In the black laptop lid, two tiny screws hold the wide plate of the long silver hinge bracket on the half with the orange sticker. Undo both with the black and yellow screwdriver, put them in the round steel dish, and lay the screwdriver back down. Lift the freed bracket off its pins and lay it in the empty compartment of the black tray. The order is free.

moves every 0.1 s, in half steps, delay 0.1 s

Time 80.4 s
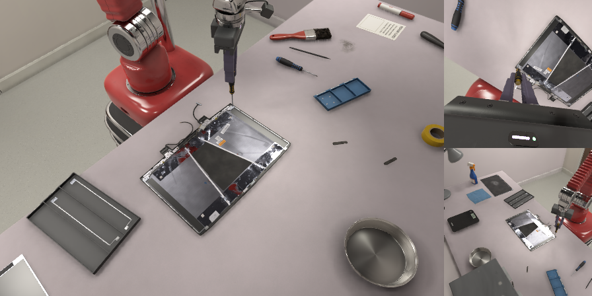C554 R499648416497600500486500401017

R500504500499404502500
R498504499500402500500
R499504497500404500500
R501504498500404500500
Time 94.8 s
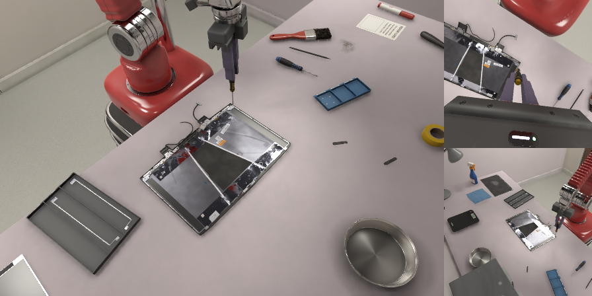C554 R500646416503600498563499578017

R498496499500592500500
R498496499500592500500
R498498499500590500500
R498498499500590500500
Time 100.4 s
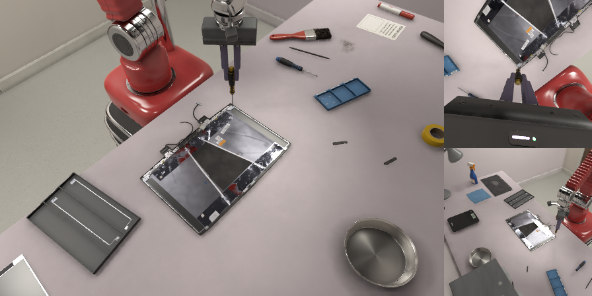C554 R499648417499600503402500483017

R497500501500402500500
R498500499502402501500
R498500499502426501500
R500500500500466500500
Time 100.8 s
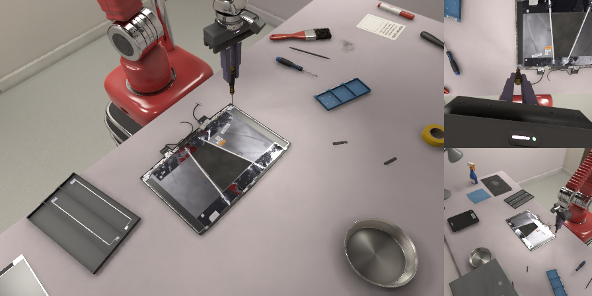C554 R499648417497600503427500432017

hold
hold
R500492500
R500486500500508500500
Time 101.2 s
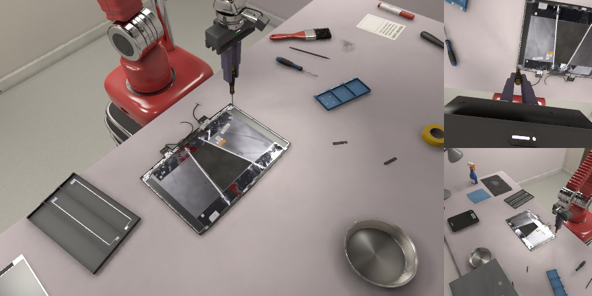C554 R499648417497600502429500429017

R502486501500542500500
R502492501500580500500
R500496500500596500500
R500496500500598500500
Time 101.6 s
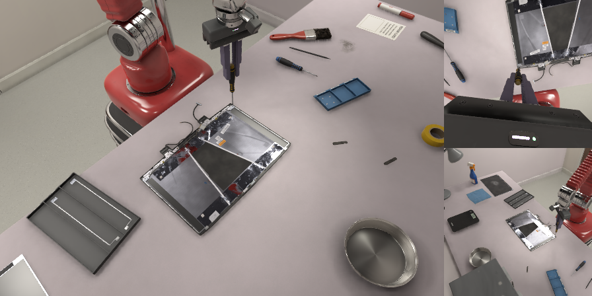C554 R499646417499600504404500471017

R500496500500598500500
R500498500500596500500
R501498498497594501500
R501498498499594502500
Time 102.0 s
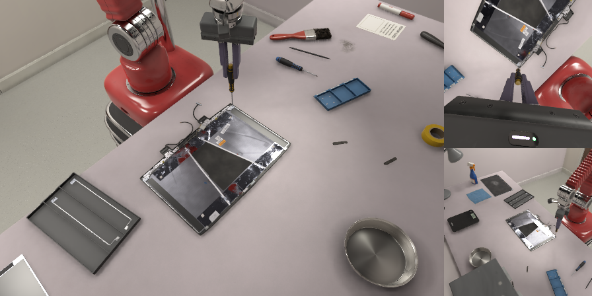C554 R500646417501600503413500550017

R498498499500594500500
R498498499500596500500
R498498499500596500500
R499498497500594500500
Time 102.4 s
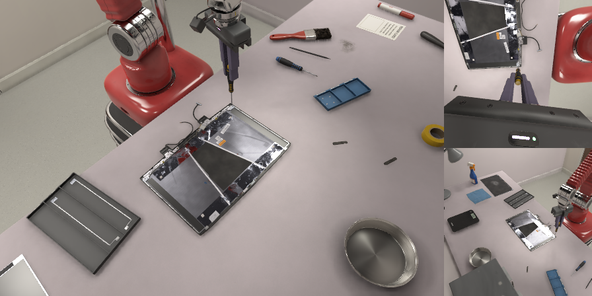C554 R499646417503600502459499591017

R499498497500592500500
R499498497500590500500
R498496499500590500500
R498496499499590502500
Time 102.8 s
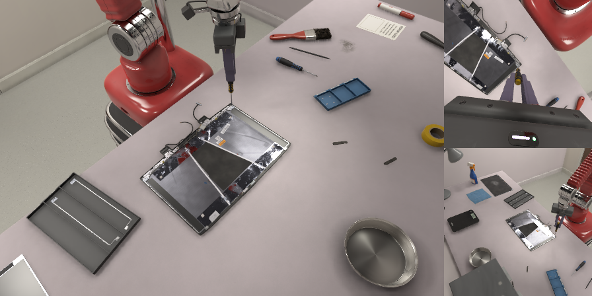C554 R499646416504600499535499594017

R498498496499590502500
R498498496500592500500
R497498498498592499500
R496498500498590499500
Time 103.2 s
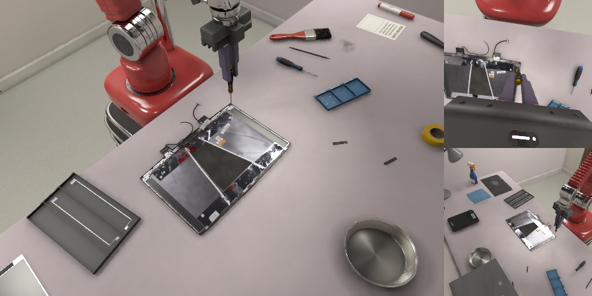C554 R499646415502600497582500558017

R496498500500590500500
R497498501500592500500
R498498499500592500500
R498496499500592500500
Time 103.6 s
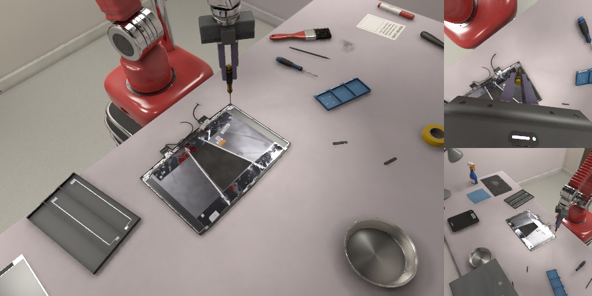C554 R498646415500600496600500493017

R497496501500592500500
R497498501498594499500
R497498501498596499500
R497498501500596500500
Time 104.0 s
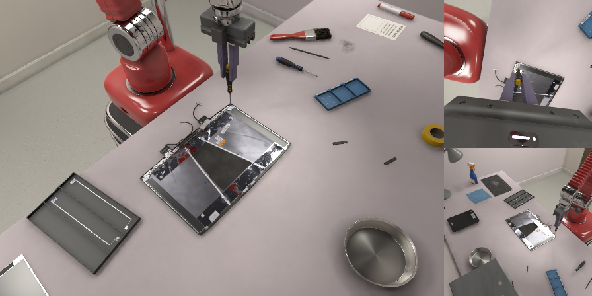C554 R497646415498600497571500429017

R499500502500594500500
R499502502500594500500
R499502502500596500500
R501502503498598499500
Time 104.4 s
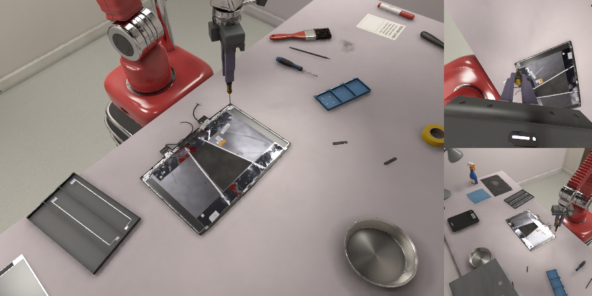C554 R497647416496600500507500400017

R501502503498574499500
R499504502500532500500
R500504500
R500504500500500500500
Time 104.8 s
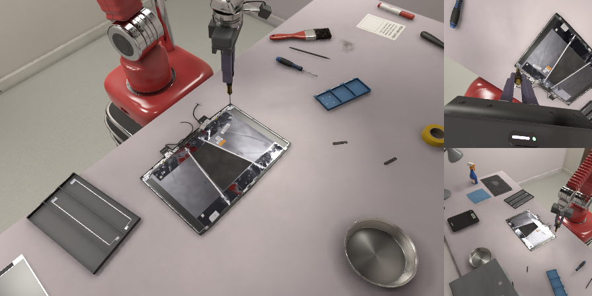C554 R497648416496600501474500403017

hold
hold
hold
hold
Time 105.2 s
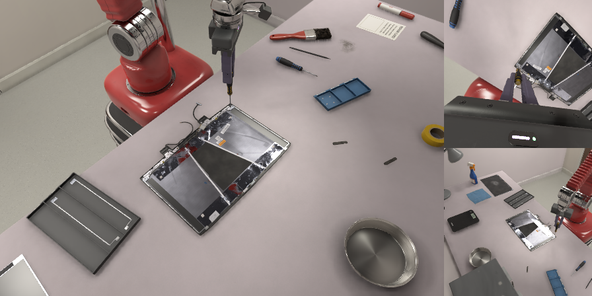C554 R497648416497600501474500403017

hold
hold
hold
hold
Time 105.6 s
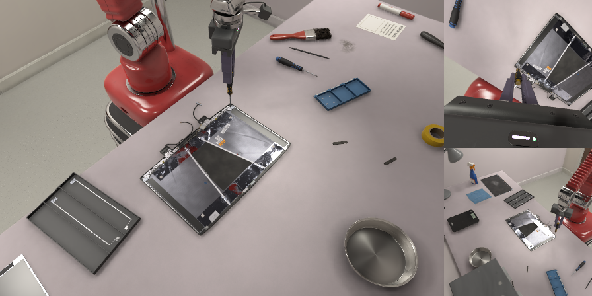C554 R497648416497600501474500403017

hold
hold
R498500499
R497500498
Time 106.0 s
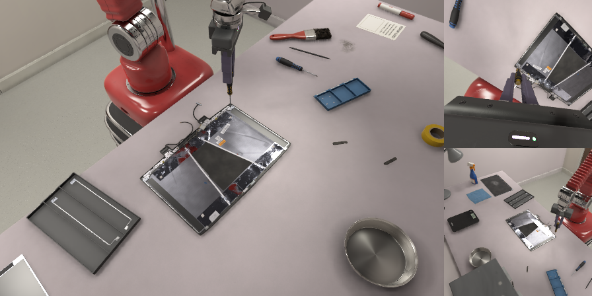C554 R497648416497600501474500403017

R497504498
R498508499499494502500
R498506499499460502500
R498506499500420500500
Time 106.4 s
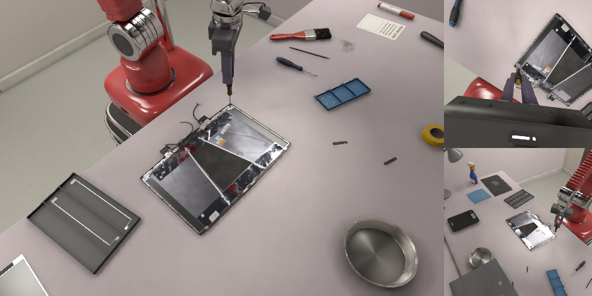C554 R497648416496600500486500401017

R499506497500402500500
R501506498500398500500
R501506498500400500500
R501506498500402500500
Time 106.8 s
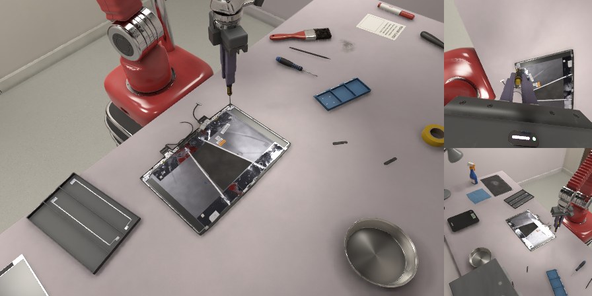C554 R497648415497600498563500422017

R501506498500402500500
R502506501498402499500
R502506501498404499500
R503506499500406500500
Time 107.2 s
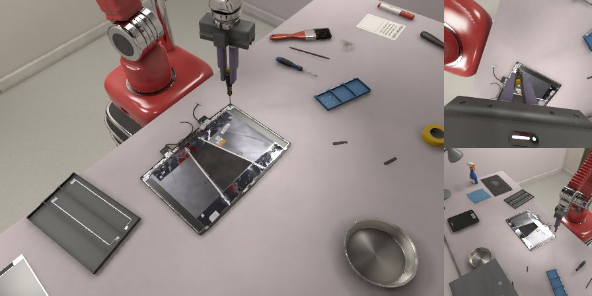C554 R498648415499600496597500474017

R503506499500406500500
R502506501500406500500
R502506501501408498500
R502506501501408498500
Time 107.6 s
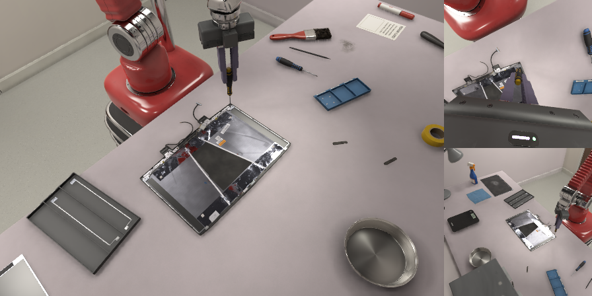C554 R498648415502600497587500549017

R501506503500408500500
R501506503500408500500
R501506503501408498500
R501506503501408498500
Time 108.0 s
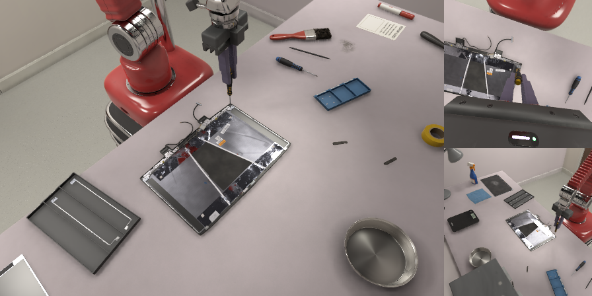C554 R498648415503600498544500590017

R501506503500408500500
R501506503500408500500
R501506503503408499500
R498506503503408499500
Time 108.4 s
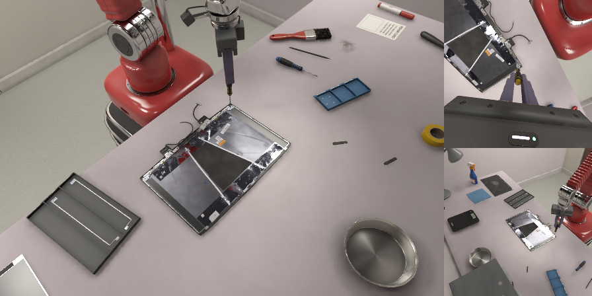C554 R498648416503600501478500597017

R498508503500406500500
R498508503500406500500
R499506502502406501500
R498506503502404501500
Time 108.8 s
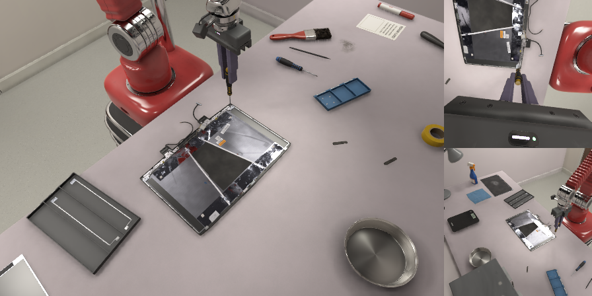C554 R498648416502600503420500561017

R496508502500404500500
R496508502501404498500
R497506501502402501500
R497508501502400501500
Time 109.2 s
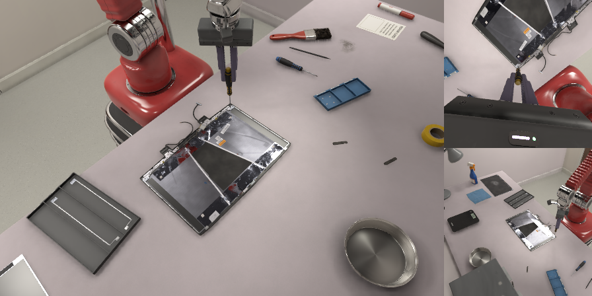C554 R498648416499600503401500484017

R497508501502398501500
R497508501500400500500
R498508499500426500500
R498508499500464500500
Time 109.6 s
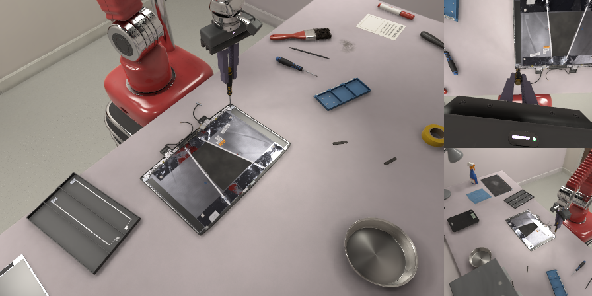C554 R497648416497600502426500432017

hold
hold
R499496502500500500500
R499484502500508500500
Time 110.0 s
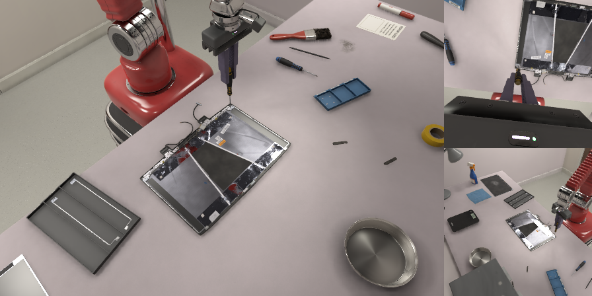C554 R497648416497600502429500429017

R500484500500542500500
R502490501500578500500
R502496501500594500500
R502496501500598500500
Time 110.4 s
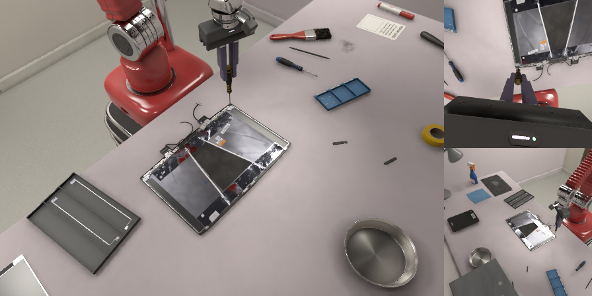C554 R497646416499600503404500471017

R502496501500598500500
R502498501499596502500
R503498499499596502500
R503498499500594500500
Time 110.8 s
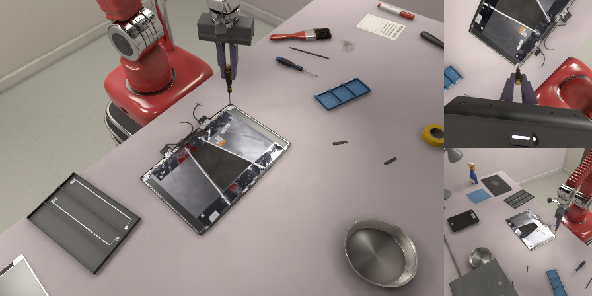C554 R498646416501600503409499542017

R500498500498594499500
R500498500500594500500
R501498498500592500500
R502498497500590500500
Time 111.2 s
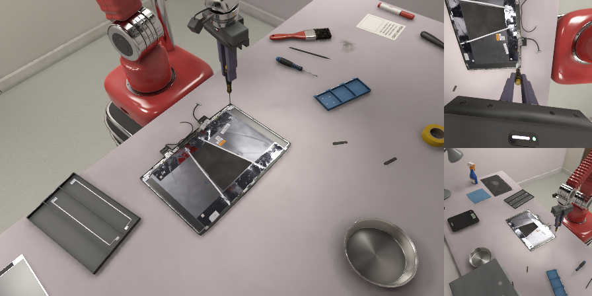C554 R498646416503600502458499591017

R501496498500590500500
R500496500500592500500
R500498500500592500500
R499498497500590500500
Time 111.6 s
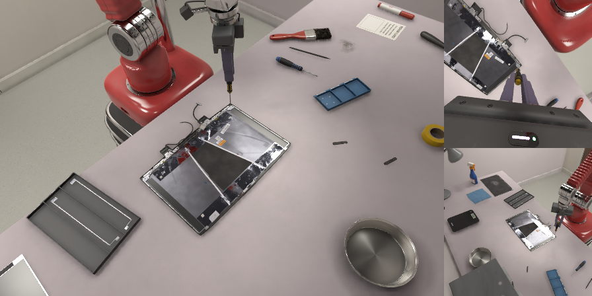C554 R498646416504600499533499594017

R499498497500590500500
R498498499500590500500
R498498499500590500500
R498498499500592500500
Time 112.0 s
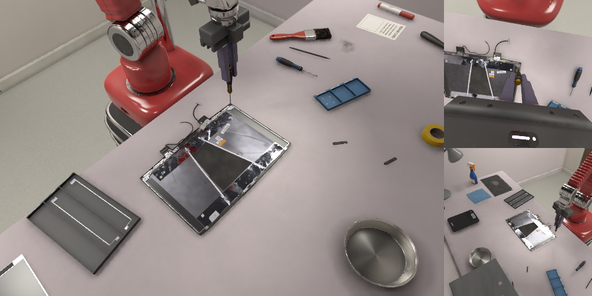C554 R498646415502600497585499552017

R498498499500592500500
R498498499500590500500
R498498499500590500500
R497496501500592500500
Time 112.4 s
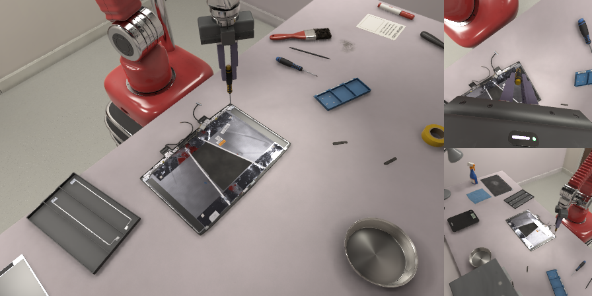C554 R498646415500600497600499495017

R499496502500594500500
R500498500500594500500
R497498501500594500500
R497498501500596500500
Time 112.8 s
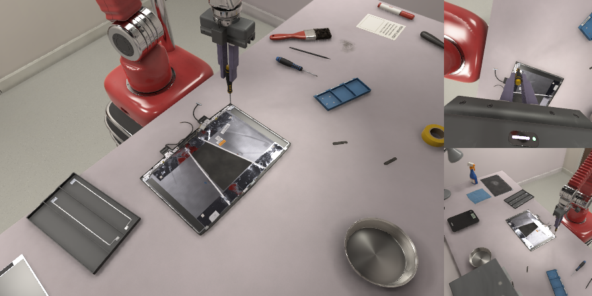C554 R497646415498600498566500425017

R499500502499596502500
R499500502499594502500
R499500502498596499500
R499502502498598499500
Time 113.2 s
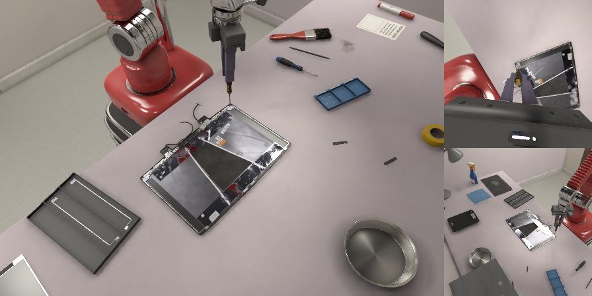C554 R497646415496600499509500400017

R499504502500576500500
R499504502500538500500
R500504500
R500504500
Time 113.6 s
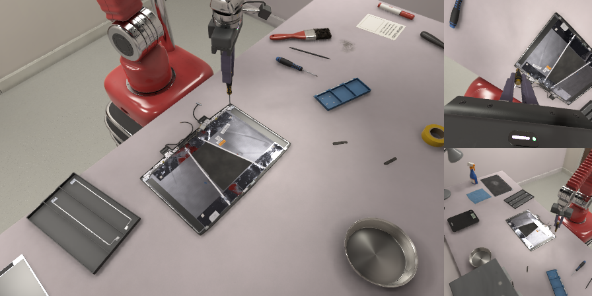C554 R497648416496600501474500404017

R500502500
hold
hold
hold
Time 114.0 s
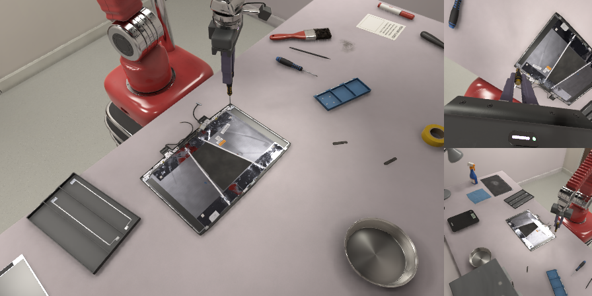C554 R497648416496600501474500403017

hold
hold
R498504499
R498506499500494500500
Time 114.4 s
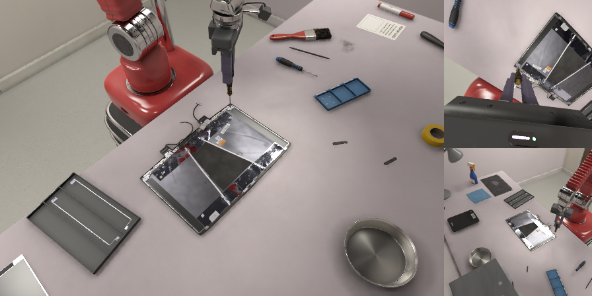C554 R497648416497600501474500403017

R498508499500458500500
R498508499499420502500
R500508500499404502500
R499508497500400500500
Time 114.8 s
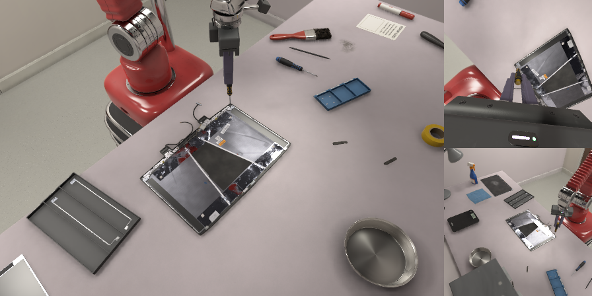C554 R497648415496600499522500402017

R499508497500400500500
R501508498500402500500
R503508499500404500500
R503508499500404500500
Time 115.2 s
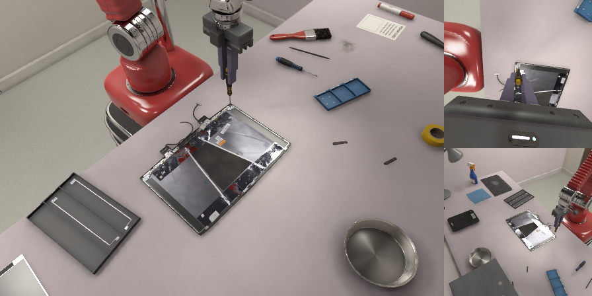C554 R497648415498600497586500449017

R502508501500404500500
R502508501498406499500
R502508501500406500500
R502508501500406500500
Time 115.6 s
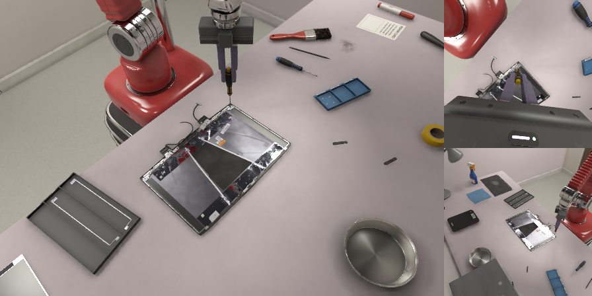C554 R498648415500600496600500508017

R502508501501408498500
R502508501501408498500
R502508501500408500500
R501508503500408500500
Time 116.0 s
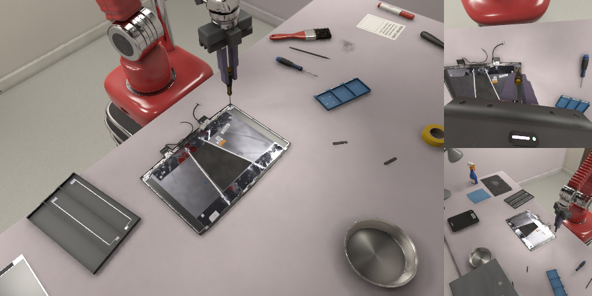C554 R498648415502600497572500570017

R501508503501408498500
R501508503501408498500
R501508503500408500500
R501508503500408500500
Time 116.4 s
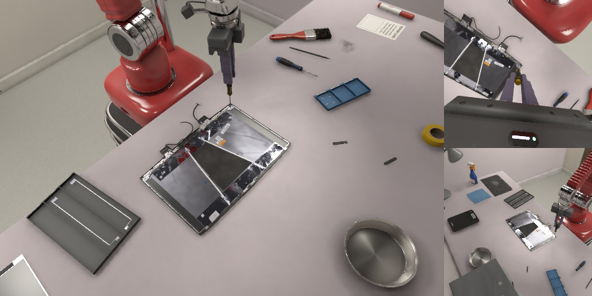C554 R498648416503600500512500599017

R500508504501408498500
R498508503501408498500
R498508503502408501500
R499508502502406501500
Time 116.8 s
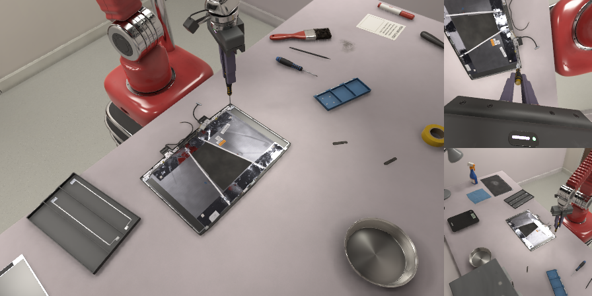C554 R498648416503600502439500579017

R498508503502404501500
R498508503500404500500
R496508502500404500500
R497508501502404501500
